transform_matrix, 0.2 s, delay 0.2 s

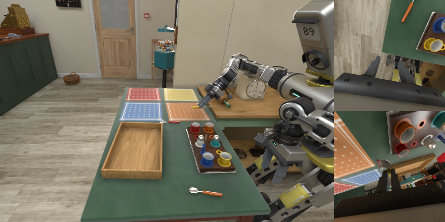R 445 -218 133, 65 16 -74, -8 99 15, 10. L 348 255 140, 0 0 -100, 0 -100 0, 50. Base. Camera 713 629 543, -9 -88 -46, -100 8 4
right matrix: -0.754 -0.078 0.652 0.445 0.040 0.986 0.164 -0.218 -0.655 0.149 -0.741 0.133; gripper: 0.010
left matrix: 1.000 -0.004 -0.004 0.348 -0.004 -1.000 -0.002 0.255 -0.004 0.002 -1.000 0.140; gripper: 0.050
base: 0.000 0.000 0.000

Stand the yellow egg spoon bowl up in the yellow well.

right matrix: -0.736 0.140 0.662 0.443 0.330 0.928 0.172 -0.194 -0.591 0.345 -0.729 0.139; gripper: 0.006
left matrix: 1.000 -0.004 -0.005 0.348 -0.004 -1.000 -0.002 0.255 -0.005 0.002 -1.000 0.140
